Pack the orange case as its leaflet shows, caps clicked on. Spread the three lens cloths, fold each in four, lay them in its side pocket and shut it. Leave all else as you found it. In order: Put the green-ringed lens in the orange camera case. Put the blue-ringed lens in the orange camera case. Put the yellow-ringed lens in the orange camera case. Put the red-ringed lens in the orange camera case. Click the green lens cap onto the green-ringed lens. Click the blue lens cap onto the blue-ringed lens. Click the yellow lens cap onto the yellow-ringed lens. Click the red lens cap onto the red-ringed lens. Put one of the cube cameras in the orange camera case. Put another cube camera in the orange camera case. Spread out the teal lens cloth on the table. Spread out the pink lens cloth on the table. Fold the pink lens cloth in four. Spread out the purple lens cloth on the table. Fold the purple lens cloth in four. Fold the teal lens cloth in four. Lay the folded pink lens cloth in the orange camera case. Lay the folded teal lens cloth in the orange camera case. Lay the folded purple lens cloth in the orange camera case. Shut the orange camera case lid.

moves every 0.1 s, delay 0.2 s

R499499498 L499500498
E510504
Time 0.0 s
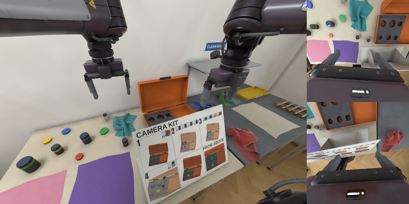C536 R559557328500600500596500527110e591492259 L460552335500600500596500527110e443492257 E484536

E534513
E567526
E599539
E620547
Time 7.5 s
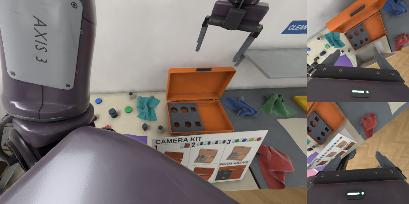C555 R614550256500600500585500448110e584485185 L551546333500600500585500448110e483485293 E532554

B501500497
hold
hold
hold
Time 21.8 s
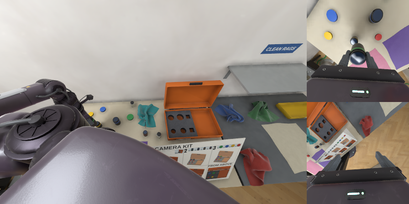C555 R615549256500600500585500448110e585484186 L404646320499600500575500433046e378545261 E532554

L543498511500500499500
L543498511
L543498508
L543498506
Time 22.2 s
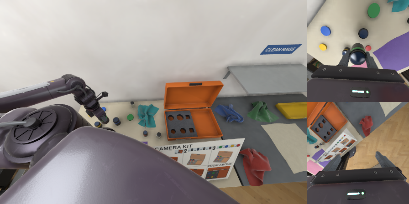C555 R615550256500600500585500448110e585485186 L423647326500600500575500434046e379549277 E532554

L544498503
L544498501e517505543
L544498500
L544498499
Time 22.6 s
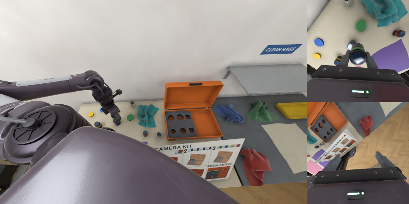C555 R615550256500600500585500448110e585485186 L443646329500600500575500433046e385550296 E532554

L544498499
L545499500
L545499500
L544498499
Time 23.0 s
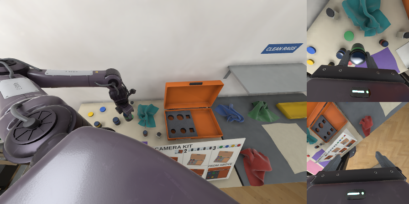C555 R615549256500600500585500448110e584484186 L462645329500600500575500433046e398550315 E532554

L543498499e543500532
L544498500e545499529
L544498501e546500525
L544499502e546500521
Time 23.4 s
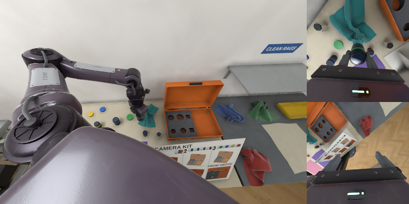C555 R614549255500600500585500448110e584484185 L482646329500600500575500433046e416550329 E532554

L543499503
L543499505
L542500505
L543499506
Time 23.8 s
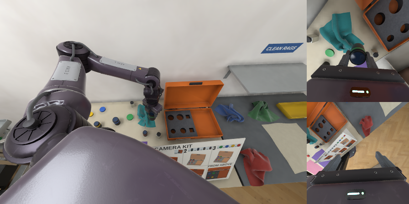C555 R614549255500600500585500448110e584484185 L502645330500600500575500433046e436551337 E532554

L543499506
L543499506
L543500507
L542500507e546500496
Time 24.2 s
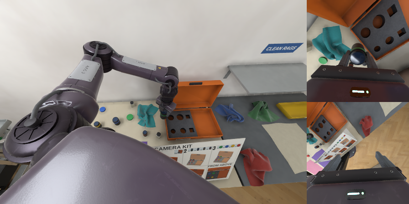C555 R614549255500600500585500448110e584484185 L521646333500600500575500434046e455552339 E532554

L542500506
L540501506e543496490
L532509505e538498489
L522518504e531506490
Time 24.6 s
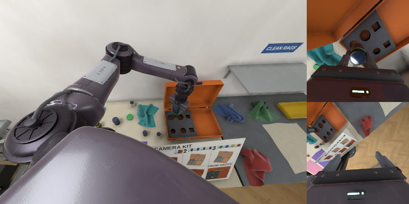C555 R614549255500600500585500448110e583484185 L541646336500600500575500434046e474552336 E532554

L510524502
L501523501
L497517500
L498509500
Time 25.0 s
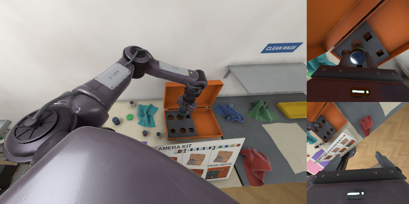C555 R614549255500600500585500448110e583484185 L549655338500600500575500433046e481556333 E532554

L499503499
L499500499
hold
hold
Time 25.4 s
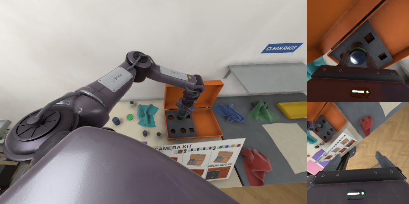C555 R614549255500600500585500448110e583484185 L549659338500600500575500433046e482558332 E532554

hold
hold
L497498500
hold
L497498500
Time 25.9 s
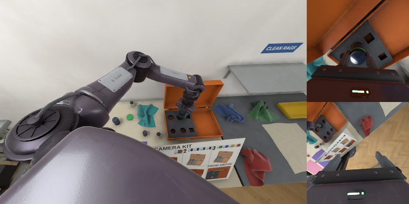C555 R614549255500600500585500448110e583484185 L549660338500600500575500433046e482558332 E532554

hold
hold
hold
L499499500
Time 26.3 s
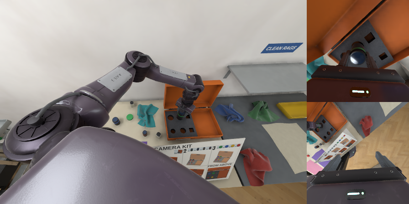C555 R614549255500600500585500448110e583484185 L548659338500600500575500433046e482557333 E532554

L499500501
L499501501
L499501500
L498501499
L498503499
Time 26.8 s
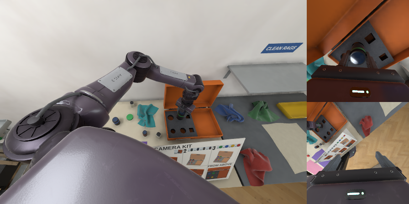C555 R614549255500600500585500448110e583484185 L549660339500600500575500434046e482558332 E532554

L498504500
L499504500
L499504499
L498504499
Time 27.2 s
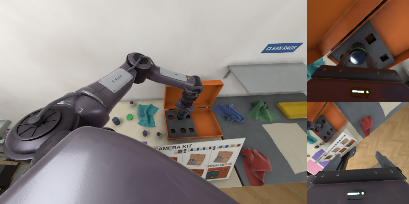C555 R614549255500600500585500448110e583484185 L549662339500600500575500433046e482559332 E532554

L498504500
L499504500
L499504499
L498504499
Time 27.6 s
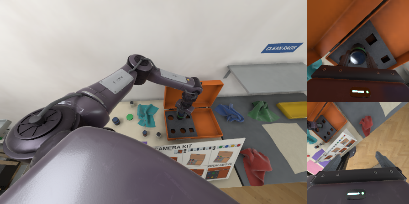C555 R614549255500600500585500448110e583484185 L549665339500600500575500433046e483561331 E532554

L498504500
L499504500
L499503499
L498503499
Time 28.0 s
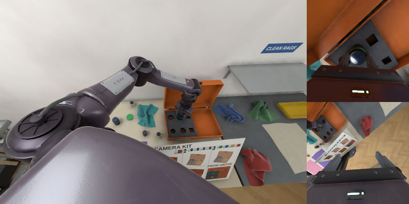C555 R614549255500600500585500448110e583484185 L549667339500600500575500433046e483562331 E532554

L498504500
L498505500
L498499500
hold
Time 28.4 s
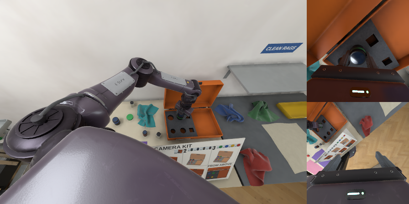C555 R614549255500600500585500448110e584484186 L549668340500600500575500433046e484563331 E532554

L499499500
hold
hold
hold
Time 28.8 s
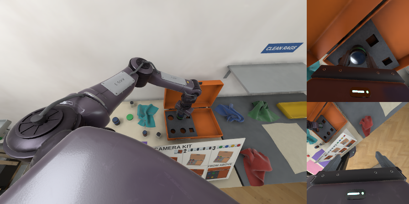C555 R614549255500600500585500448110e583484185 L549668339500600500575500433046e484563331 E532554

L498499499500500500517
hold
hold
hold
hold
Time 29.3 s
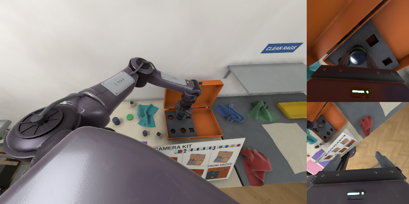C555 R614549255500600500585500448110e583484185 L549668339500600500575500434050e483563331 E532554

hold
L499498500
L499496500
L499492500
L498486499
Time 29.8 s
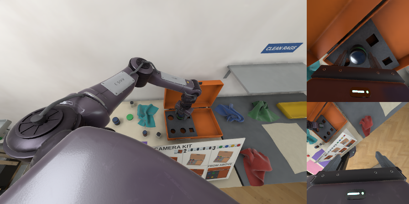C555 R614549255500600500585500448110e583484185 L549668339500600500575500433063e484562331 E532554

L499481499
L499480500
L499483499
L498488500
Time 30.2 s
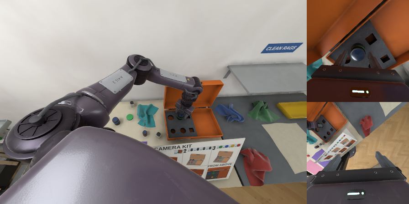C555 R614549255500600500585500448110e583484185 L549661339500600500575500433063e482559332 E532554

L498493499
hold
L499498500
L499499500
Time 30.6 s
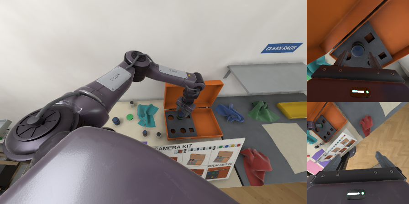C555 R614549255500600500585500448110e583484185 L549657339500600500575500434063e481557333 E532554

hold
hold
L495497498500500500507
L492494497
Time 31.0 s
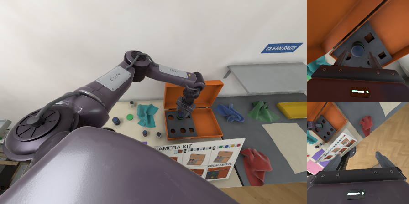C555 R614549255500600500585500448110e583484185 L549657339500600500575500433063e481557333 E532554

L486490495
L479487492
L471484489e475489509
L465483489e469488509
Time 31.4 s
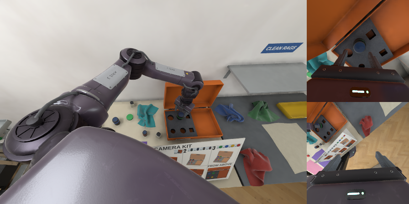C555 R614549255500600500585500448110e583484185 L543653337500600500575500433070e475555335 E532554

L460489491e466492508
Re501499504 L457495493
L456499495
L456501497
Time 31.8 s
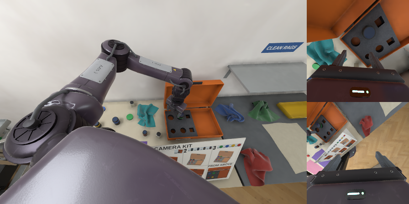C555 R614548255500600500585500448110e583484186 L526648333500600501575500433070e459550339 E532554

L455503496
L456502496
L456502496
L456501496
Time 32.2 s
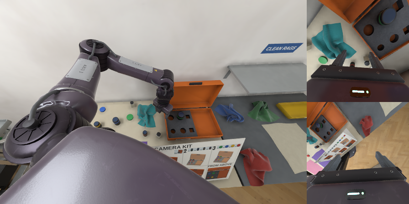C555 R614549255500600500585500448110e584484185 L507649331500600500575500434070e440550338 E532554

L456502496
L456503497
L456503498
L456503499
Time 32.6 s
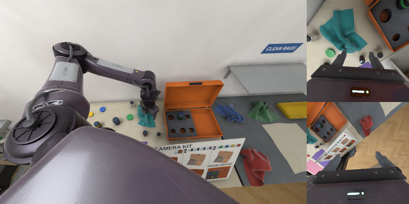C555 R614549255500600500585500448110e584484186 L488650330500600500575500434070e421550332 E532554

L456504499
L456505500
L457505500
L457505500
